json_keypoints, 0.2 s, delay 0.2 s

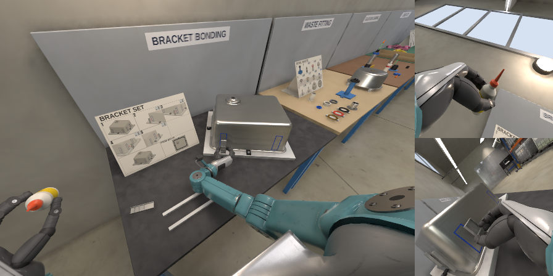R 548 -354 868, 85 -52 -8, -52 -85 1, 21, tips 15 28 124, 21 64 125, 5 65 124. L 406 193 1110, 86 -48 18, -27 -72 -64, 30, tips 14 -22 125, 20 -66 125, 4 -68 125. Base. Head -28 42. Camera 131 -39 1400, 65 -35 -67, -47 -88 0
{"right": {"points": [446.2, -291.6, 876.8, 558.9, -336.7, 867.6, 537.3, -372.0, 868.0], "thumb": [14.5, 28.0, 124.1], "index": [21.1, 63.9, 124.8], "middle": [4.6, 64.8, 124.4]}, "left": {"points": [303.2, 251.0, 1088.4, 399.5, 175.4, 1094.0, 412.8, 211.3, 1126.1], "thumb": [14.5, -22.0, 124.7], "index": [20.3, -66.3, 125.2], "middle": [4.2, -67.6, 125.3]}, "base": [0.0, 0.0, 0.000], "head": [-0.490, 0.735]}

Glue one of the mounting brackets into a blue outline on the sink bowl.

{"right": {"points": [474.9, -307.5, 874.7, 583.8, -358.8, 865.9, 569.9, -381.4, 865.6], "thumb": [16.0, 40.0, 121.1], "index": [20.4, 56.4, 122.4], "middle": [4.1, 60.2, 123.0]}, "left": {"points": [303.3, 251.0, 1088.4, 401.6, 180.8, 1098.8, 411.0, 205.9, 1121.4], "thumb": [14.5, -30.8, 122.6], "index": [20.2, -62.1, 124.2], "middle": [4.3, -65.4, 124.6]}, "head": [-0.488, 0.734]}
